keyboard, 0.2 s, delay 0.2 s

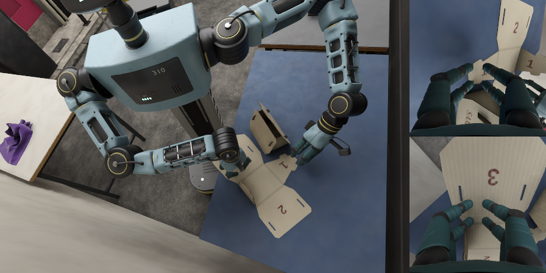R -76 738 234, 1 100 0, 82 -1 57, 15, tips 19 -15 131, 19 15 131, -19 16 131, -19 -15 131. L 142 723 248, -46 83 -32, -68 -56 -47, 15, tips 19 16 131, 19 -15 131, -19 -15 131, -19 15 131. Base. Camera 768, -23 87 44, 97 25 0

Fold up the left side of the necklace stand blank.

R> d1 f9 x1 L> a3 f14 s1
